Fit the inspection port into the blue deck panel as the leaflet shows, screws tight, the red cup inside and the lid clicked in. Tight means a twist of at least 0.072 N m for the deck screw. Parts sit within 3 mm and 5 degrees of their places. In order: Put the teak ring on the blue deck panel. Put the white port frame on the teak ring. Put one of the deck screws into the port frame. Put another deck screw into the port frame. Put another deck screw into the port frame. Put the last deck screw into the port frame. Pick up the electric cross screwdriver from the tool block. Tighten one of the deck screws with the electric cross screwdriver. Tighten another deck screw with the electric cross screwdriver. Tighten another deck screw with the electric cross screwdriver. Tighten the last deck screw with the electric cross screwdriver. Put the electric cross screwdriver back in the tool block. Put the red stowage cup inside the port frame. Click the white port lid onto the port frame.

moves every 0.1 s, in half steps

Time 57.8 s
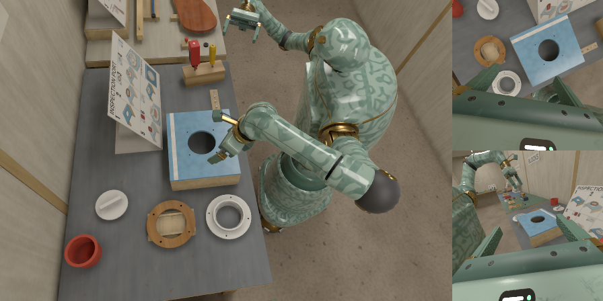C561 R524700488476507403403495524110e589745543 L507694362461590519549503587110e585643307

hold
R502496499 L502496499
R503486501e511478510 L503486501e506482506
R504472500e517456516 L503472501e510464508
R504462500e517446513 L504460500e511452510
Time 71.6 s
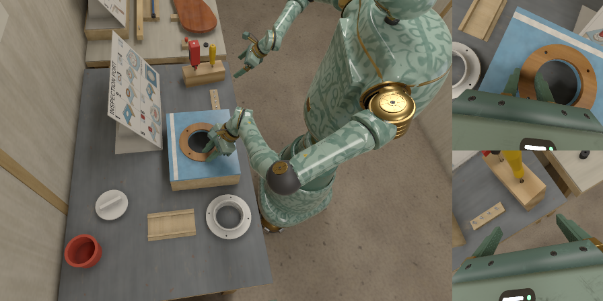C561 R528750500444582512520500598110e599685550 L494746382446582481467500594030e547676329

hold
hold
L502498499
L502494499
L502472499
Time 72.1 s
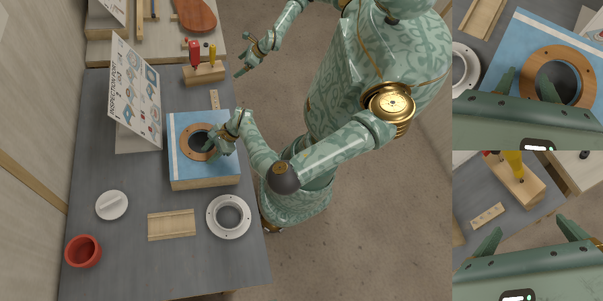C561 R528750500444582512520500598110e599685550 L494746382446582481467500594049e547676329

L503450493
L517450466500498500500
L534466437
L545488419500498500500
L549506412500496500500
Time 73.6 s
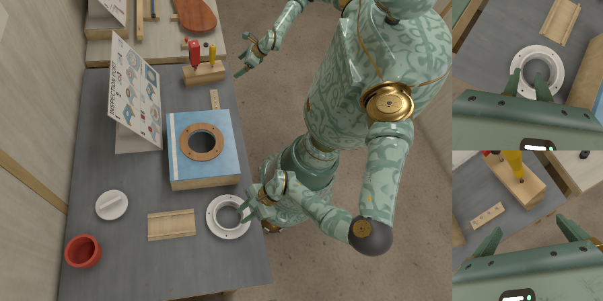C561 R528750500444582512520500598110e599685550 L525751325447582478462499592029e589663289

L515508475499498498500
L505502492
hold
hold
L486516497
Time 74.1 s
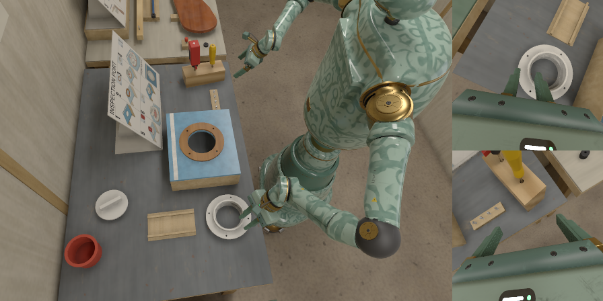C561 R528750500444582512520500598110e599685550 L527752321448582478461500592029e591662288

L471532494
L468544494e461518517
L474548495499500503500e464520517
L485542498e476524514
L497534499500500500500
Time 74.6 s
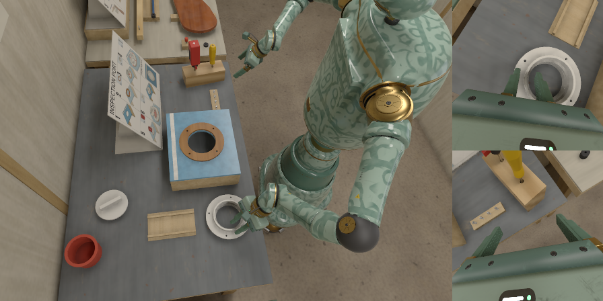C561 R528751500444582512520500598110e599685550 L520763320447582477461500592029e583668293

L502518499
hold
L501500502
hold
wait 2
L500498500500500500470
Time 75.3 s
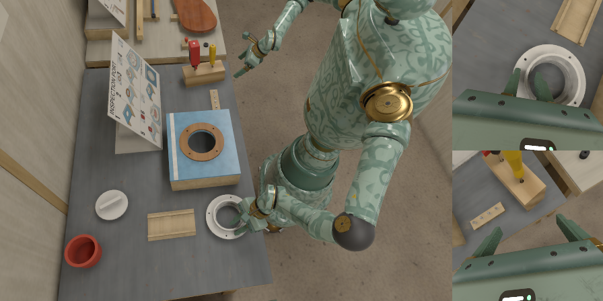C561 R528750500444582512520500598110e599685550 L520766320447582477461500592029e582669293

hold
hold
hold
L500484500
L498456501
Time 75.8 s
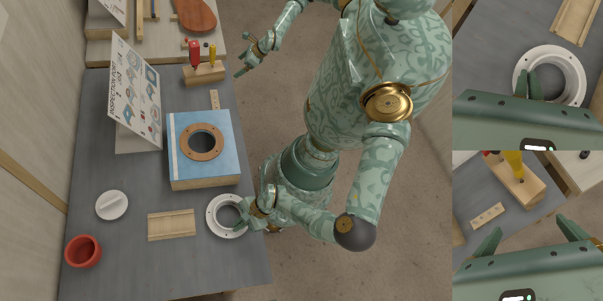C561 R528750500444582512520500598110e599685550 L520763320447582477461500592005e582669293

L484432508500504500500
L463420516500510500500
L445416521502514499500
L437416524502516499500
L436418529501518502500
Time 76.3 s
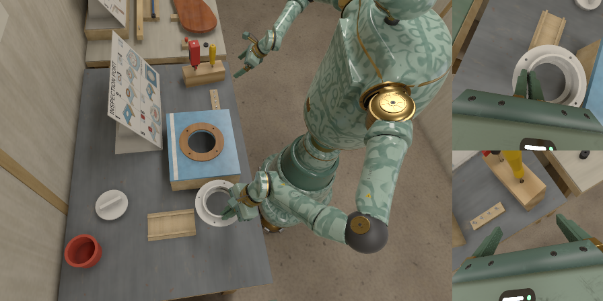C561 R528750500444582512520500598110e599685550 L508741325446582484472500596005e584661291

L437422538501518502500
L444438557501520502500
L455460581501520502500e449492524
L469480596500520500500
L481498605500518500500
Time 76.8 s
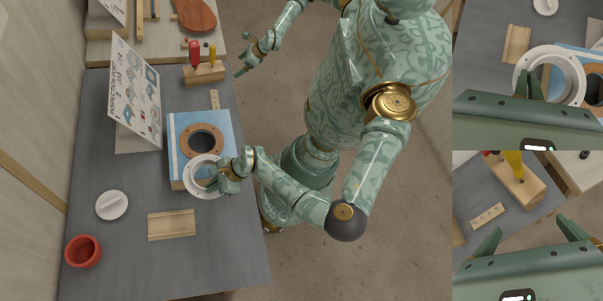C561 R528750500444582512520500598110e599685550 L496729346443582494491501600005e572658296

L490508607503518501500
L491510606503518501500
L491510606501518502500
L492510607501518502500
L493510597503516501500e450510556
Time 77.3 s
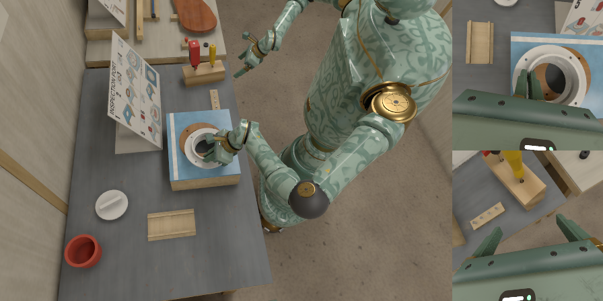C561 R528750500444582512520500598110e599685550 L493733375443582504508500600005e556664310

L494506576500512500500e461506547
L497502549500508500500e476506531
L501502521
hold
L502498499
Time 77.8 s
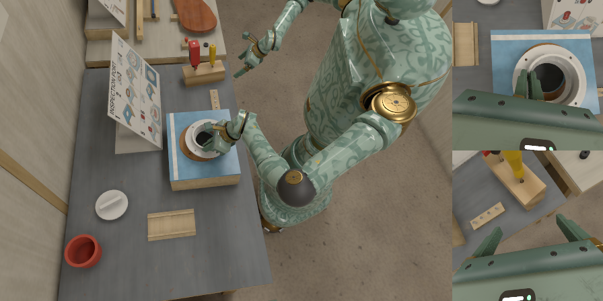C561 R528750500444582512520500598110e599685550 L493734384443582507512500599005e550665317

hold
L490500503
L473502509501500502500
L470508511
L481516507499498503500
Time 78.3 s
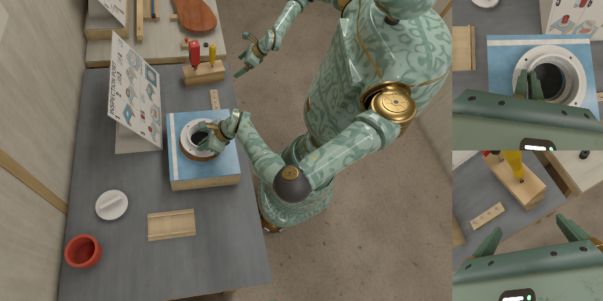C561 R528750500444582512520500598110e599685550 L487735386443582507512500599005e548666320

L493514504
L500506500
hold
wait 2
L500500500
L499502498502502499500
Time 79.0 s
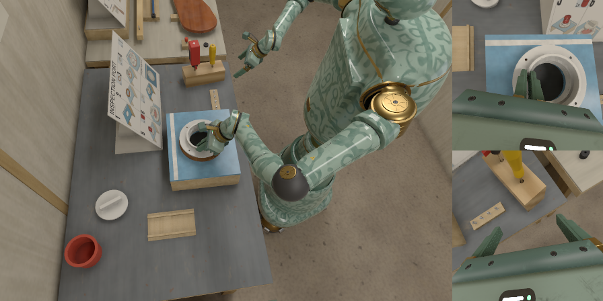C561 R528750500444582512520500598110e599685550 L487737386442581506511501599005e548667322

L502506499
L502512499
L500514500
L500520500
L502522499
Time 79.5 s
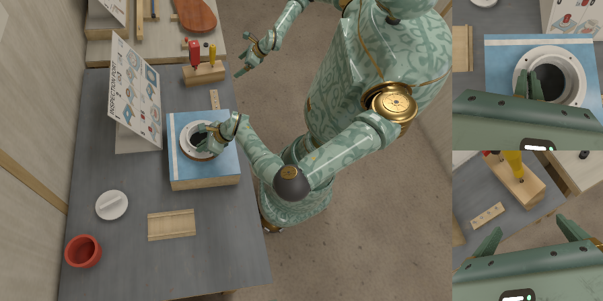C561 R528750500444582512520500598110e599685550 L487738386441581507512500599006e548668322

hold
L504520500
hold
hold
L504510500
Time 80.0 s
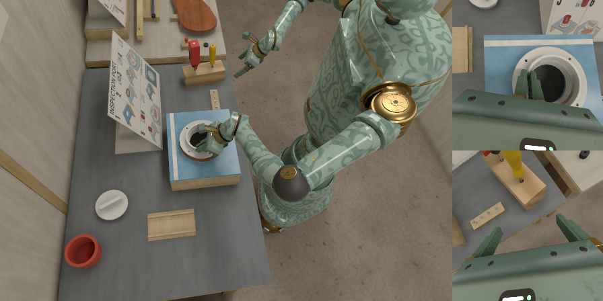C561 R528750500444582512520500598110e599685550 L486738386441580507512500599005e548668322

L504500500
L504492500
L503484501
hold
L502498499
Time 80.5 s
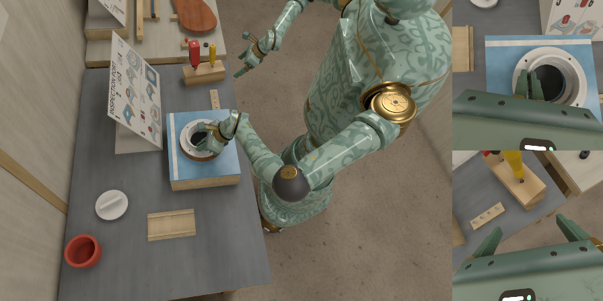C561 R528750500444582512520500598110e599685550 L487737386442581507512500599005e548667321

hold
L500500500
hold
L503498501500500500500
hold
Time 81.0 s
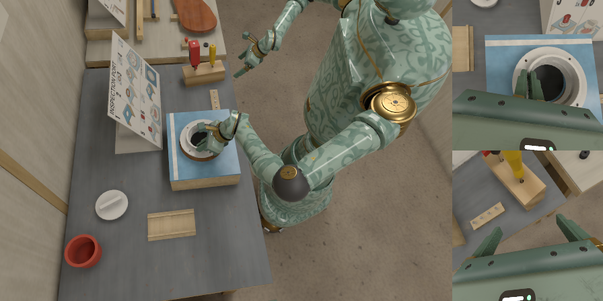C561 R528750500444582512520500598110e599685550 L487737386442582507512500599005e548667321

hold
L500498500
L498498501500498500500
L499496503
L501496502499498503500
L500504500
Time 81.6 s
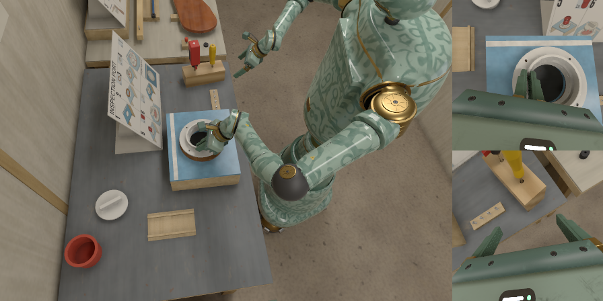C561 R528750500444582512520500598110e599685550 L487737386442581505511501599005e548667322

L503512501
L503516501
L500514500
L500508500
hold
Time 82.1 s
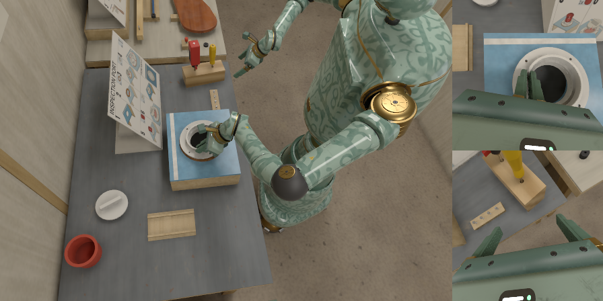C561 R528750500444582512520500598110e599685550 L487740386442581505511501599005e548669323

L503504501
hold
hold
L500498500
L497496499
L496496498
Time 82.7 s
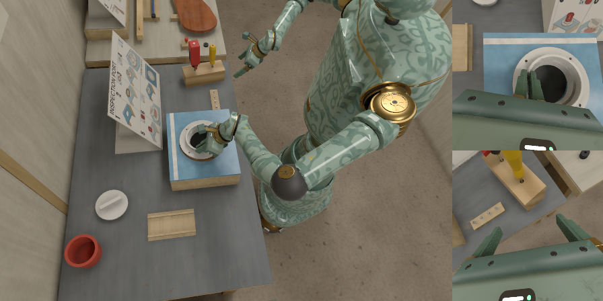C561 R528750500444582512520500598110e599685550 L486740386442581505511501599005e548669323

L497496499
L500496500502500503500
L500494500500500507500
L503496501498500508500
L503496501500500507500
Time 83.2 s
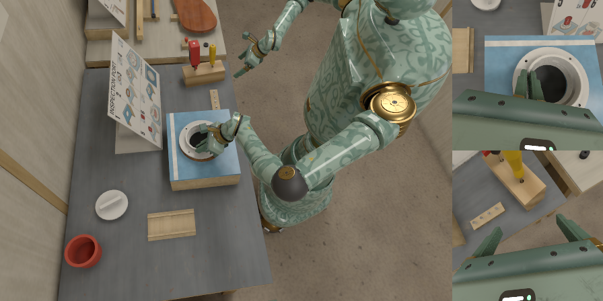C561 R528750500444582512520500598110e599685550 L486740386438578505511502599005e548670322

L503496501500500507500
L503496501498500508500
L503498501497500507500
L503498501499500505500
hold
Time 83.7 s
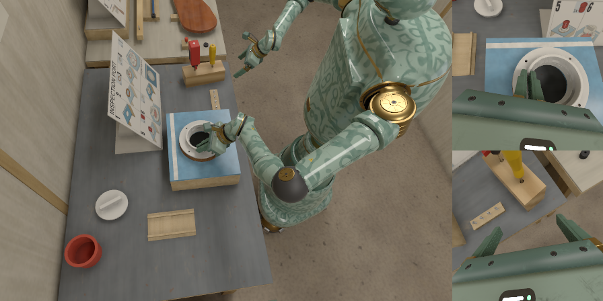C561 R528750500444582512520500598110e599685550 L487739386433575503510505599005e549671322

hold
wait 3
L500500500500502500500
hold
L503500501
L503502501
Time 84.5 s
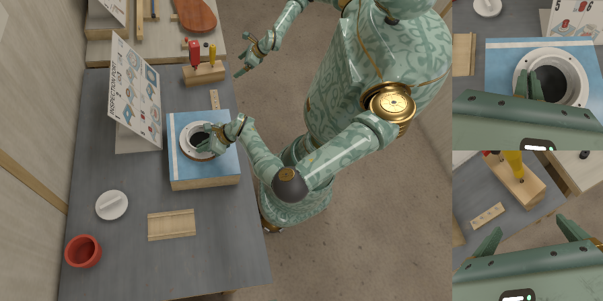C561 R528750500444582512520500598110e599685550 L487740386434575504511505599005e549672322

L502506499
L500508500
L500508500
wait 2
L503498501
hold
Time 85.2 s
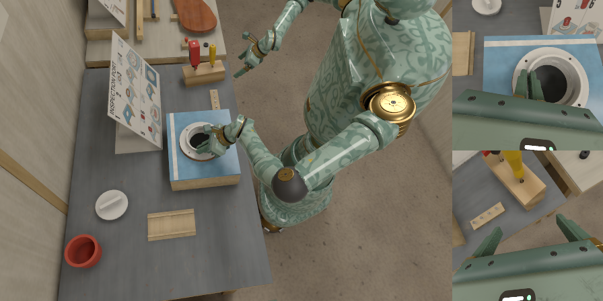C561 R528750500444582512520500598110e599685550 L487742386434575504511505599005e549673323

hold
hold
R502482508500498496500 L500500500
R504462519499498491468 L500502500
R506446529499498487500
R508436533499496482500 L503500501500500500518
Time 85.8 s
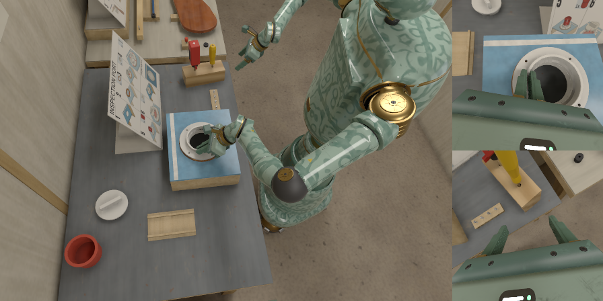C561 R529743504449585511519499598078e600678553 L487742386434575504511505599005e549673323

R509430534499496482500
R508432533497496483500 L502496499
R505446527498496485500 L501478497
R504460519498498489500 L500458500
R503478510499500494500 L498452501
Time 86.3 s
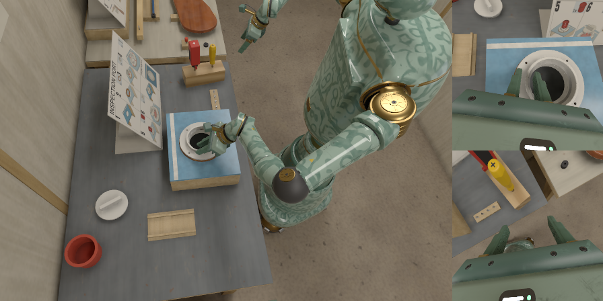C561 R530728511460592508516499599078e603666558 L487739386434575504511505599023e549671322

L500458500
L500474500
hold
hold
hold
B501503501
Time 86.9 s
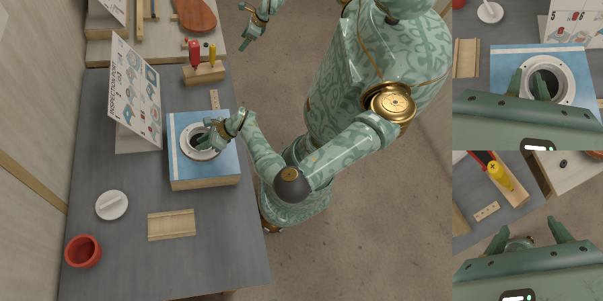C561 R531727512462592507516499599078e603666558 L487732386434575504511505599023e549668321

B502512506
B504523512
B506534517
B507544521
B508552525
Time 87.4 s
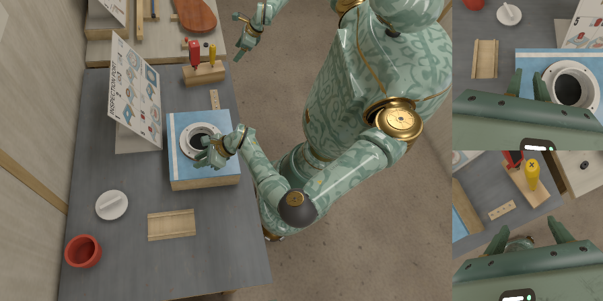C561 R523727492462592505511499599078e593666542 L485732365433575500506505600023e551668302

B509556527
B509558528
B509557528
B508553526
B507546522
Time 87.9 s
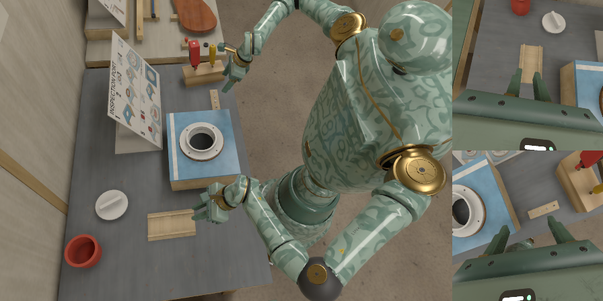C561 R510726450462592501500499600078e574666507 L486732319434575494496505600023e558668264

B506537517
B504525512
B502513507
hold
hold
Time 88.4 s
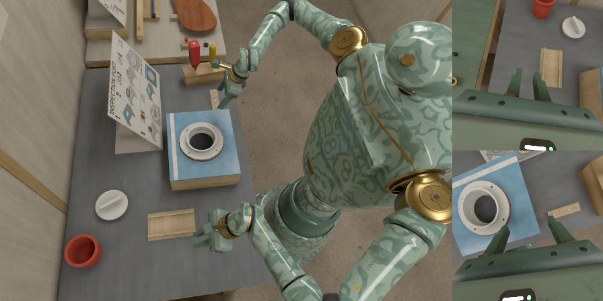C561 R507726433462592500496499600078e568666493 L488732302434575491492505600023e562668250

hold
hold
hold
hold
R500502504
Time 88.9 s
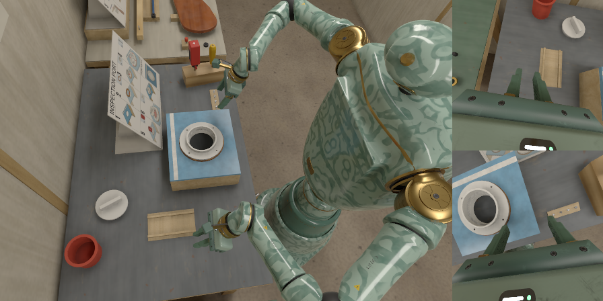C561 R507727434462592500496499600078e569666493 L488732302434575491492505600023e562668250

R498510524500498493500
R497520549502496487500
R493532570501496483500
R493542581501496478460
R494558576501494474460
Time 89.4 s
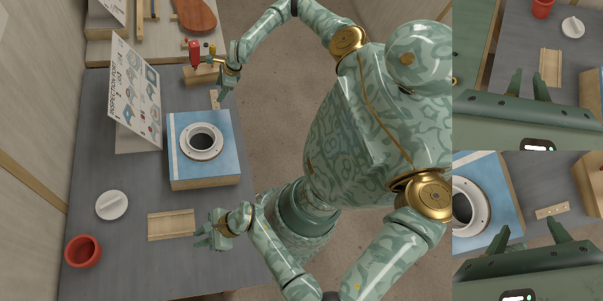C561 R505734448474597499493499600060e572663495 L488732302434575491492505600023e562668250

R496572563502492473460
R500584539502494476480
R503590517503494477500
R505578504503494482500
R504558500502496487500
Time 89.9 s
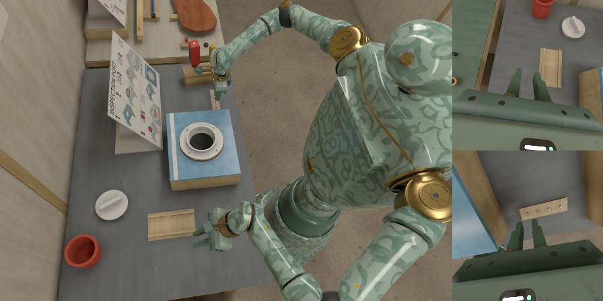C561 R505756458497600499486500599018e566673490 L488732302434575491492505600023e562668250

R503530498
R503508498502500499500
hold
R500498500500500500500
hold
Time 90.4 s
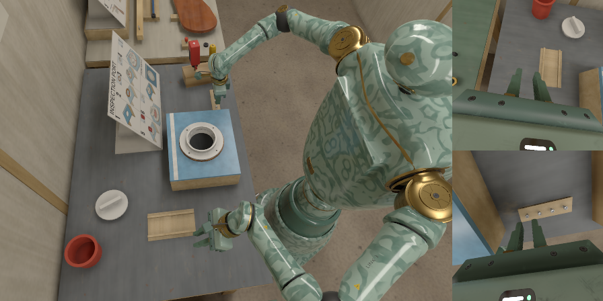C561 R506760458500600500486500599018e565676488 L488732302434575491492505600023e562668250

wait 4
R500498500
hold
R502498499
hold
hold
R500516500
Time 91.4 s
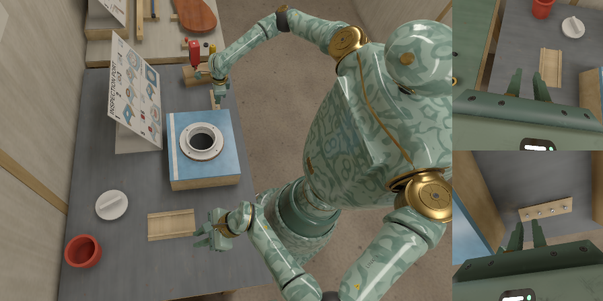C561 R506760458500600500486500599018e565675488 L488732302434575491492505600023e562668250

R499532498
R501538497
R500536500
R500530500
R500520500
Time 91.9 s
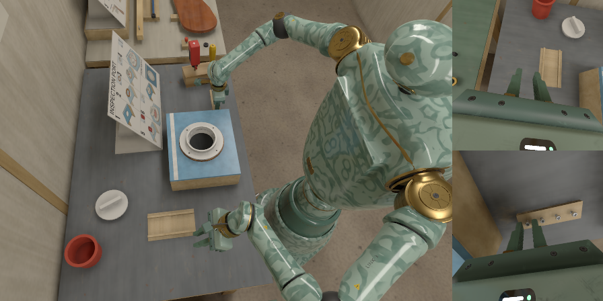C561 R506770458500600500486500599018e563680485 L488732302434575491492505600023e562668250

hold
hold
hold
R500500500500500500482
hold
hold
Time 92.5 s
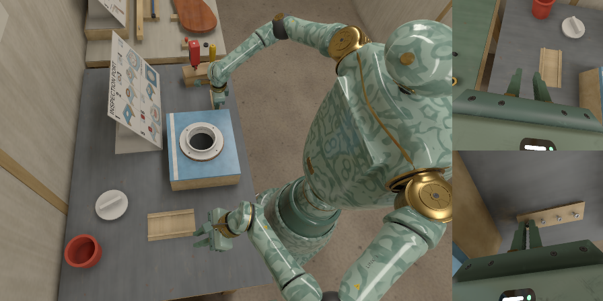C561 R506771457500600500486500599008e563681485 L488732302434575491492505600023e562668250

hold
R502484499
R502456499500498500500
R497430488500494500500
R492414472500486500500
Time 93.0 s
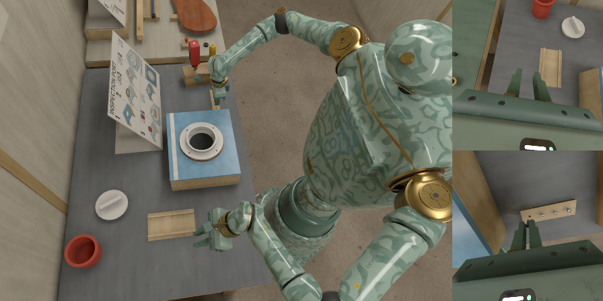C561 R505759455499600500482500598008e564677487 L488732302434575491492505600023e562668250

R487406459500480500500
R485406453501478497500
R485408448501476497500
R483414440499474498500
R477430427500474500500
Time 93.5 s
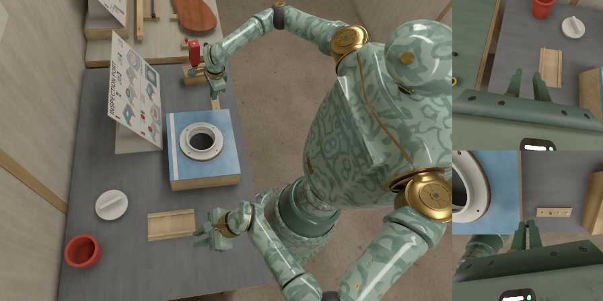C561 R500735441500600500461500592008e558671486 L488732302434575491492505600023e562668250

R472450414502474499500e440498455
R468470405502474499500
R466488401500476500500
R468498400498476501500
R467502399498476501500
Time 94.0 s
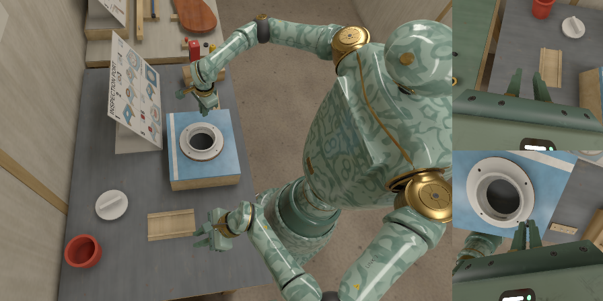C561 R491730414501600500440500580008e541673470 L488732302434575491492505600023e562668250

R468510400501478502500
R469520402501478502500
R472524412498478501500
R477522432499484503500
R486516457499490503500
